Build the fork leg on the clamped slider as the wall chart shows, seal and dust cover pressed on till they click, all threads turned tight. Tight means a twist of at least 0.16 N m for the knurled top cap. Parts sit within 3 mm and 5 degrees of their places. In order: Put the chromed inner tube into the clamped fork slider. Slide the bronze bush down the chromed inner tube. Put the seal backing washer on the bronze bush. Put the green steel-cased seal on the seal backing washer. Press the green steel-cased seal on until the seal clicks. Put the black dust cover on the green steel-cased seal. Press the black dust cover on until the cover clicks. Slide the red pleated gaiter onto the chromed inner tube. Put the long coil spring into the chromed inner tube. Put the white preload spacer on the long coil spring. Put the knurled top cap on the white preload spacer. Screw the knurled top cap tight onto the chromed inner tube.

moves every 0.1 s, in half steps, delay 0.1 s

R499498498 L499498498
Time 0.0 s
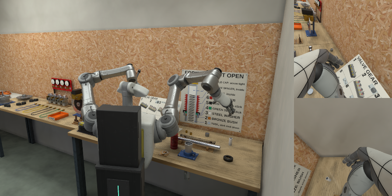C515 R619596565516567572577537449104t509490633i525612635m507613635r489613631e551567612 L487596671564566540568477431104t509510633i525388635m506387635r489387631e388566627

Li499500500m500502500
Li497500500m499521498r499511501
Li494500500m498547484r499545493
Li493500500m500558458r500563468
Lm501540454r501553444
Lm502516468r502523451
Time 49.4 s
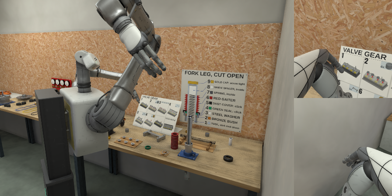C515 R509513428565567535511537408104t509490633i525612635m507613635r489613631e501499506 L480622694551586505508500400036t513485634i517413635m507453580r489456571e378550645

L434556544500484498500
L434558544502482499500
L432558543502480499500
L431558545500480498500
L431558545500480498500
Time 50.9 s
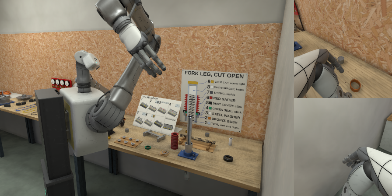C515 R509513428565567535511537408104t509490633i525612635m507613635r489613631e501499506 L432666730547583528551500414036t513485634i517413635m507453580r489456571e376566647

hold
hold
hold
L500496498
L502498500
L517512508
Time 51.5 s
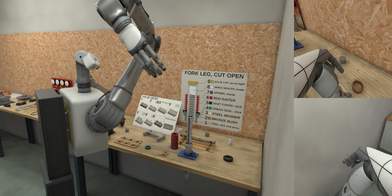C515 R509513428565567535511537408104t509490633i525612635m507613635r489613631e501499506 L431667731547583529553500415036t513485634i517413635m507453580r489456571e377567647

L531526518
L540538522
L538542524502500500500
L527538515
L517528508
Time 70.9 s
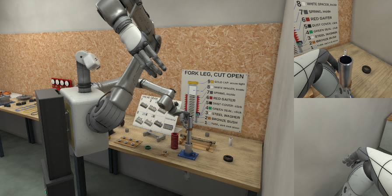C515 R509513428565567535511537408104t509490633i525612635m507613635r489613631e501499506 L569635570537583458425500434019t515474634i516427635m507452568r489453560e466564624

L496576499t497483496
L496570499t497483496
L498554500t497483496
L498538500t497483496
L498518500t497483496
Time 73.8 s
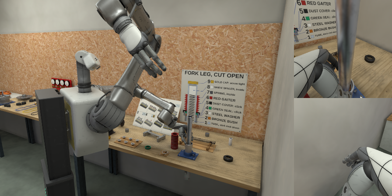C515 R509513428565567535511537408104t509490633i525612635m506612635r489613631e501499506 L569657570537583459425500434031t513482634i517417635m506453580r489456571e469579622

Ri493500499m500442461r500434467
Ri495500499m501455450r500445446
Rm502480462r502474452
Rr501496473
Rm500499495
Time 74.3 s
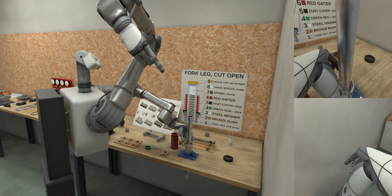C515 R509513428565567535511537408074t509490633i517612634m506547583r489543578e501499506 L569657570537583459425500434031t513482634i517417635m506453580r489456571e469579622

Rr500501496
hold
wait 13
R523506499500500498500t500503501i499493502 L482494516
R549514502499500496500t501507501i499490502 L465486535
R575520504499500494500t502510501i500488501 L452480554
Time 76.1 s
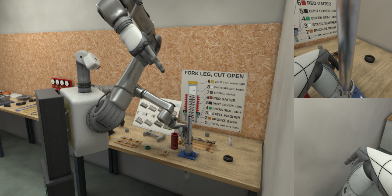C515 R511513428566567535511537408072t509490633i517611634m506547581r489544572e502500507 L568656571537583459425500434031t513482634i517417635m506453580r489456571e467579623

R589524507498500491500t502510500i500489500 L443474564500498502500
R597530507498500491500t501509500i500490497 L438462569500494502500e437456547
R600532510498498491500t502509497i500490493 L438450567501490502500
R600534512500498490500t502510494i500495495 L441446566501484502500
R600536514500500490500t502509492i500496495 L442448568501482502500
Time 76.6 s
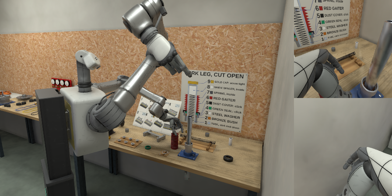C515 R535520430569563535515535407046t511506634i516590632m506547581r489544572e514512511 L554648588539583461428500430031t513482634i517417635m506453580r489456571e452570636

R598538520498500489500i500496496 L441454572501480502500
R597540524498496491500t501504496i500497498 L438462576501480504500
R596542529498494491500t500506500i500494499m500500499r500500499e517574531 L436472577501478504500e437468524
R593544533498494491500t500499500i500500499e512574534 L436480579503478505500
R588548538498494489500t500501501i500499500 L436492577503480505500
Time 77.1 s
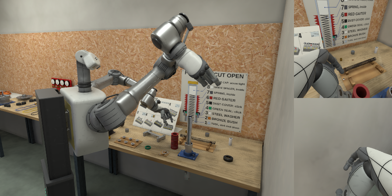C515 R562531436573558536520533408032t514517625i516584627m506547580r489544572e523529517 L538638608543585469443500418031t513482634i517417635m506453580r489456571e433560644

R584550545497494489500t500506499i501494498m500500498r500500498 L441502574501480502500
R578552552496494491500t500501499i500501500m500500501r500500501 L448512563501482502500
R575554557498494491500t500504499i500497499m500500499r500500499 L456514555501486502500
R570558558498494491500t499496499i499505500m500500501r500500501e494598534 L465516541501488502500
R565562561498492491500e505626522 L475512527501490502500
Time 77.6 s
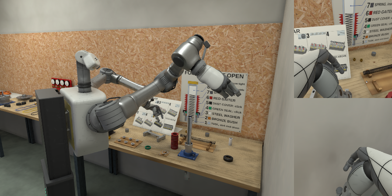C515 R585544448575554539528529408028t514520625i517582626m506547580r489544571e524550526 L524639627546586478457500410031t513482634i517417635m506453580r489456571e418559648

R561566564498490491500e512648509 L489506512
R554568565498490493500i500501500e507650498
R548570567497488495500e498646489 L499498498
R539572569497484495500e492642482
R530574571495482495500e483638475
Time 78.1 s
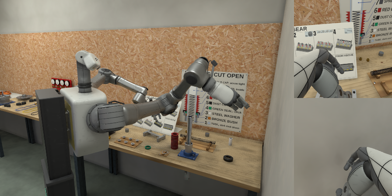C515 R601562466574551544537524410033t514517624i516584625m506547580r489544571e525585527 L521641631546587480461500408031t513482634i517417635m506453580r489456571e416559648

R521576573495482495500e474634473
R513578573497482497500e466628469
R506578576497482497500e462622460
R498576576495482497500e457618455
R492576576495482497500e456610450
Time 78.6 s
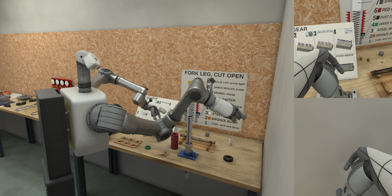C515 R606582486569551552550518415033t514517624i516584625m506547580r489544571e518619519 L521641631546587480461500408031t513482634i517417635m506453580r489456571e416559648

R484576576494480501500e458600444
R478574575493480502500e462590437
R471572575493478502500e465580434
R468572574491478502500e469574431
R462570573491478502500e475566426
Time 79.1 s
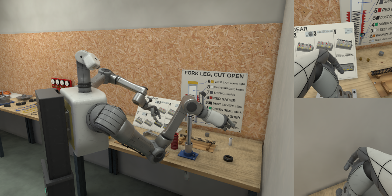C515 R602602507560555558563513423033t514517624i516584625m506547580r489544571e507644505 L521641631546587480461500408031t513482634i517417635m506453580r489456571e416559648

R456570572491478504500e480558421
R450568568491478504500e485548418
R447566565491478504500e491540418
R442564562491480504500e499532419
R438564561489480503500e509522422
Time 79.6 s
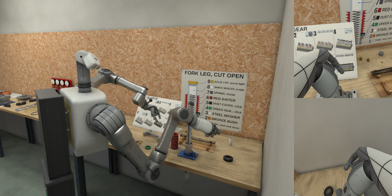C515 R590621527547562562575508435033t514517624i516584625m506547580r489544571e501659485 L521641631546587480461500408031t513482634i517417635m506453580r489456571e416559648

R434562560489480503500e516514426
R431560557488478505500e523504431
R426560552488478505500e525498440
R422560549486480505500e517498457
R419558546486480505500e496506481
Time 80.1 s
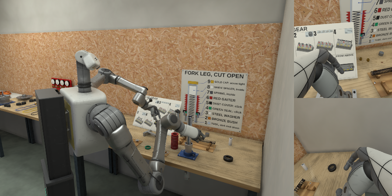C515 R572638543535570562585504448033t514517624i516584625m506547580r489544571e505662466 L521641631546587480461500408031t513482634i517417635m506453580r489456571e416559648

R417556544486480505500e478512497
R416556541488480505500e470516503
R415554537487482503500e468516505
R414554531487482503500e466514504
R415550527487482503500e468512505
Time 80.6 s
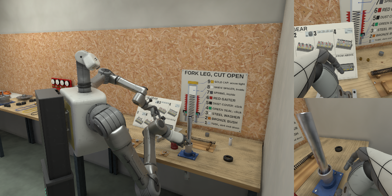C515 R550655554523578558592501462033t514517624i516584625m506547580r489544571e499665464 L521641631546587480461500408031t513482634i517417635m506453580r489456571e416559648

R421544520487484503500e472510504
R433538515489488503500e476508505
R448528510493490502500
R462520505495492503500
R479510501
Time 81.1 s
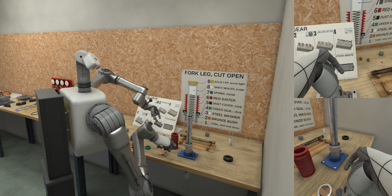C515 R531666560514585551596500474033t514517624i516584625m506547580r489544571e491668465 L521641631546587480461500408031t513482634i517417635m506453580r489456571e416559648

hold
R500498498500500500500
hold
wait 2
R499498496 L501498496
R499496496 L501496496
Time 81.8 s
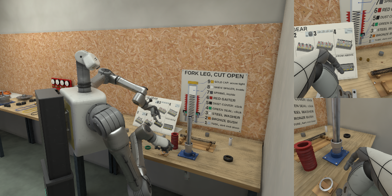C515 R528668560513585550597500475033t514517624i516584625m506547580r489544571e490668465 L521641631546587480461500408031t513482634i517417635m506453580r489456571e416559648

hold
hold
hold
R501510513
R506522528
R508528537
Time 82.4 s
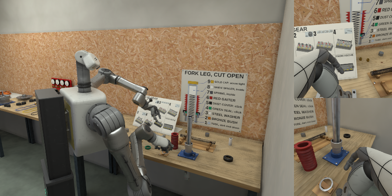C515 R528668561513585550597500475033t514517624i516584625m506547580r489544571e490668466 L521641631546587480461500408031t513482634i517417635m506453580r489456571e416559648

R509530539
R508532535
R506532528500500500500e508494516 L499498496
R504528519
R503522511
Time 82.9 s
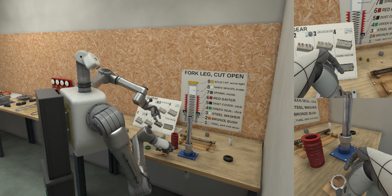C515 R530677571513586550597500475033t514517624i516584625m506547580r489544571e490667471 L521641631546587480461500408031t513482634i517417635m506453580r489456571e416559648

R500512502
hold
hold
R500498498
Rt500502498i500498498
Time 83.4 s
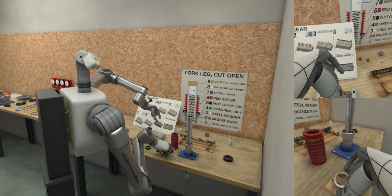C515 R531680573513586550597500475033t514517624i516584625m506547580r489544571e490667471 L521641631546587480461500408031t513482634i517417635m506453580r489456571e416559648

Rt501505498i501495498
hold
Ri501496500
Ri500495500
Rt500501500
Rt500502500i500498500
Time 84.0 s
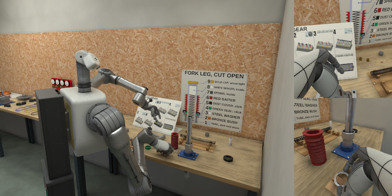C515 R531680573513586550597500475024t515521622i517577624m506547580r489544571e490667471 L521641631546587480461500408031t513482634i517417635m506453580r489456571e416559648

Rt500503500
Rt500503499i500496499
Rt500504499i501494499m500500498r500500498
Rt500505499i501494498m500500497r500500497
Rt500505499m501500496r500500497
Rt500506499i501494498m501500497r500500497
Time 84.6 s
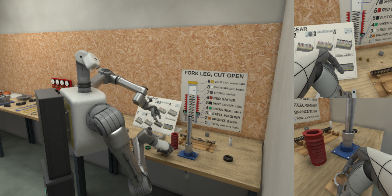C515 R531680573513586550597500475021t515524622i518574623m506547577r489544569e490667471 L521641631546587480461500408031t513482634i517417635m506453580r489456571e416559648

Rt500504499i500496499m500500497r500500497
Rm500500497r500500497
Rm500500497r500501497
Rt500504500i501495499m500500497
R499496498m500501497r500501498
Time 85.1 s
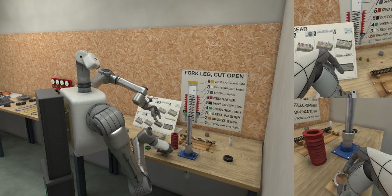C515 R531680573513586550597500475021t515524622i517574623m507547572r489544564e490667471 L521641631546587480461500408031t513482634i517417635m506453580r489456571e416559648

R499476496t500505500r500501498
R500452490t500503499i500496499
R503434470498496500500t500502499i500498499m500500501r500500501e520494501
R509424453494492499500m500500502e531492489
R527420449492490500500t500501500i500499500m500500503r500499503e546484490
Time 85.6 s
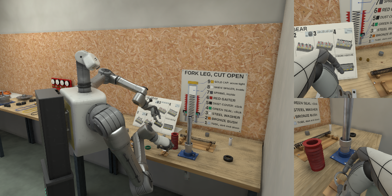C515 R531670569512586549597500477020t515524622i518573623m507548571r489545563e492667472 L521641631546587480461500408031t513482634i517417635m506453580r489456571e416559648

R545418457489488502500m500500503r500499503e558474500
R558416471489486502500m500499503r500499503e567466512
R562414480488484499500i500500499m500499503r500500503e571458519
R562412480488484499500m500500503r500500502e573452522
R557412477488484499500t499500500r500500502e571450519
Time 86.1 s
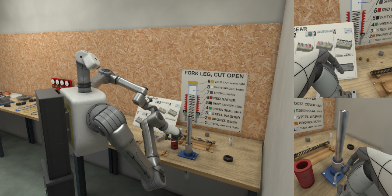C515 R544648560506591542599498490020t515524622i517574623m507547575r489544567e507660472 L521641631546587480461500408031t513482634i517417635m506453580r489456571e416559648

R548414473488486499500e566450518
R542414473490486500500t500501500i500498500e588430495
R537412474490486500500t500502499m500500499r500500499e638378449
R536408472488484499500i500498500m500500498r500500498e646350435
R540410479487484501500e613354451
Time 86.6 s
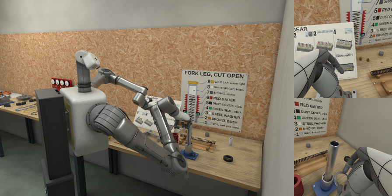C515 R556626553501595532600497504020t515524622i517574623m507547576r489544568e532640471 L521641631546587480461500408031t513482634i517417635m506453580r489456571e416559648

R546410499489484502500t500502500e586358469
R548422516489486502500e565366479
R548440522492488500500t500501500m500500501e546380487
R543460525494490501500i500499500r500500501e530410489
R538476524496492501500m500500502e516440502
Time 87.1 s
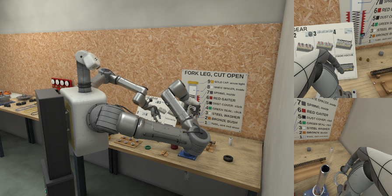C515 R568606555497597522599499517020t515524622i517573623m507547575r489544567e553604462 L521641631546587480461500408031t513482634i517417635m506453580r489456571e416559648

R525488516498494501500r500500502e507470506
hold
Rm500500501
hold
Rr500500501
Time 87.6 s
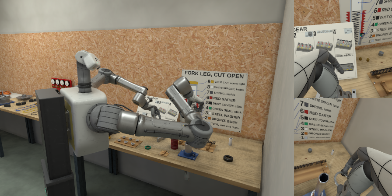C515 R572604558495598520598500521020t515524622i517574623m507547577r489544569e556595463 L521641631546587480461500408031t513482634i517417635m506453580r489456571e416559648

Rm500500501
hold
R499500498
R499500498
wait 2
R494504515
R490508533
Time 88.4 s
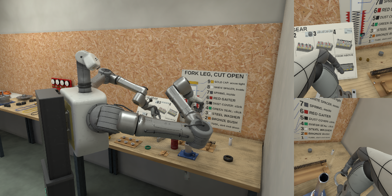C515 R572605558496598520598500520020t515524622i517574623m507547578r489544570e556595462 L521641631546587480461500408031t513482634i517417635m506453580r489456571e416559648

R487512544
R488514542
R488520532
R491522518
R497522505
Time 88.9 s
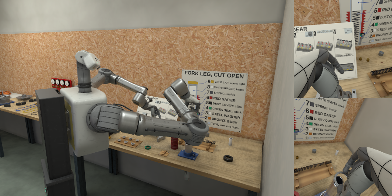C515 R570609569495598520598501520020t515524622i517574623m507547578r489544570e554597472 L521641631546587480461500408031t513482634i517417635m506453580r489456571e416559648

R498522500
R499522498
R499518498
R499510498
hold
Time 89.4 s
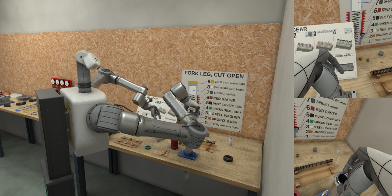C515 R570615569495598520598500520021t515524622i517574624m507547578r489544570e553601472 L521641631546587480461500408031t513482634i517417635m506453580r489456571e416559648

hold
hold
hold
R501498496
hold
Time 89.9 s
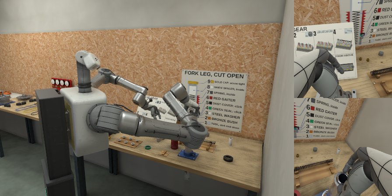C515 R570615569495598520598500520021t515524622i517574624m507547578r489544570e553601472 L521641631546587480461500408031t513482634i517417635m506453580r489456571e416559648

R499498496
hold
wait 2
R499516496510500500500
R499538494518500502500
R500550492521500505500
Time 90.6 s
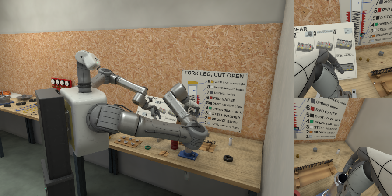C515 R570616569495597523598500520021t515524622i517574624m507547578r489544570e553603470 L521641631546587480461500408031t513482634i517417635m506453580r489456571e416559648

R499552494521500505500e486552457
R499560496519500505500e483552461
R499556496518500502500e482550465
R499554496
R499552498504500501500
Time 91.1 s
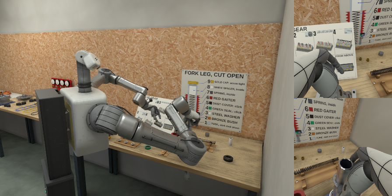C515 R570631569492591540598500521021t515524622i517574624m507547578r489544570e549616460 L521641631546587480461500408031t513482634i517417635m506453580r489456571e416559648

R499552498502500500500
R499552498
R499554498
R499552498
R499552498502500500500e487522495
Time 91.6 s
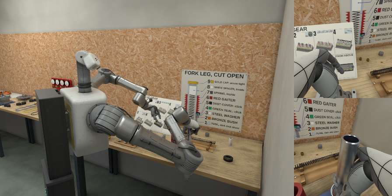C515 R570645569491591541598500521021t515524622i517574624m507547578r489544570e545625457 L521641631546587480461500408031t513482634i517417635m506453580r489456571e416559648

R499550498
R499542498
R498532500
R499516498
R499504498
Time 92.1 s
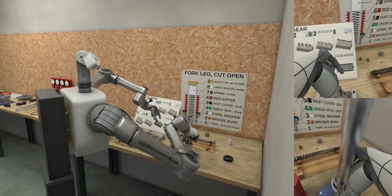C515 R570657569491590542598500521021t515524622i517574624m507547578r489544570e541631455 L521641631546587480461500408031t513482634i517417635m506453580r489456571e416559648

hold
hold
Rt500501500i500499500
Rt500499500i500499500
Ri500501500
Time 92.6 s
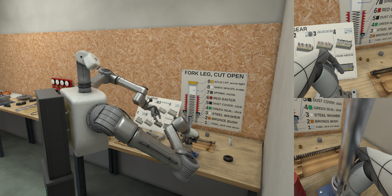C515 R570658569491590542598500521021t515524622i517574624m507547578r489544570e541631455 L521641631546587480461500408031t513482634i517417635m506453580r489456571e416559648

hold
Rt500498500i500502500
Rt499496500i499506500m500500501r500500501
Rt499493503i499509501
Rt498494504i499509503m500500501
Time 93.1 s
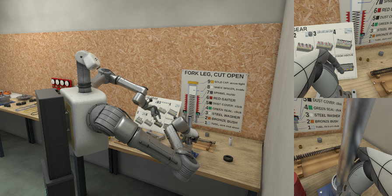C515 R570658569491590542598500521025t515521622i517577624m507547579r489544570e541631455 L521641631546587480461500408031t513482634i517417635m506453580r489456571e416559648

Rt499496503i500505502m500500501
Rr500499501
hold
Rt500500499
hold
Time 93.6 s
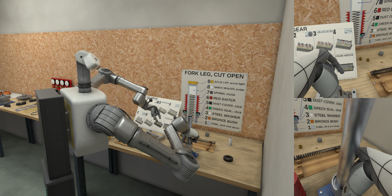C515 R570658569491590542598500521035t514516626i516585626m507547580r489543571e541631455 L521641631546587480461500408031t513482634i517417635m506453580r489456571e416559648

hold
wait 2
R504494476t500501500
R507488452
R505484427500498500500e504488431
R498484417502496500500e501484418
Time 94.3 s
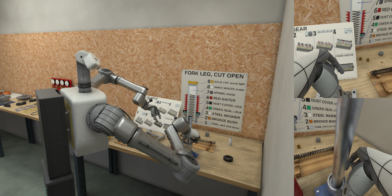C515 R571657565491590542598500520034t514516625i516585626m507547580r489543572e541631450 L521641631546587480461500408031t513482634i517417635m506453580r489456571e416559648

R464496436502488500500
R428508468501480502500
R409516494501476502500
R403520511503474503500
R402522522503472503500e488520505
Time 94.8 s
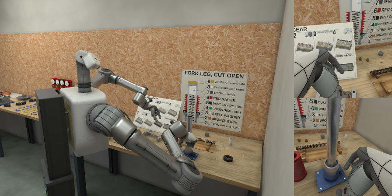C515 R558657552486590542595500533034t514516625i516586626m507547580r489543572e538631435 L521641631546587480461500408031t513482634i517417635m506453580r489456571e416559648

R407520529503470503500e492516515
R411520538503470503500e491518527
R413520547505472505500e491520537
R418520556505472505500
R423520562503472503500
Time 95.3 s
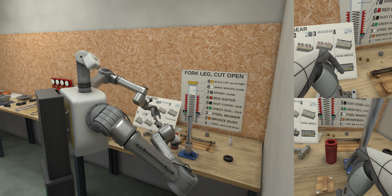C515 R533663561473588540583501556034t514516625i516586626m507547580r489543572e535637440 L521641631546587480461500408031t513482634i517417635m506453580r489456571e416559648

R431520565503474503500
R439518565503476503500
R452514562504478501500e500500560
R462512555504482501500e501496554
R473508543504488501500
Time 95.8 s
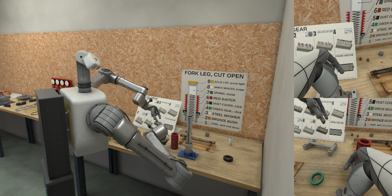C515 R516669579462586534568500574034t514516625i516586626m507547580r489543572e533641456 L521641631546587480461500408031t513482634i517417635m506453580r489456571e416559648

R482504531502492500500
R490502516502494500500
R497500503
hold
hold
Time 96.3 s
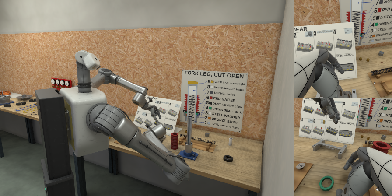C515 R511670586459585532561500579034t514516625i516586626m507547580r489543572e533640463 L521641631546587480461500408031t513482634i517417635m506453580r489456571e416559648

R488508507
R475520517
R466528521
R466530523500502500500
R468530521
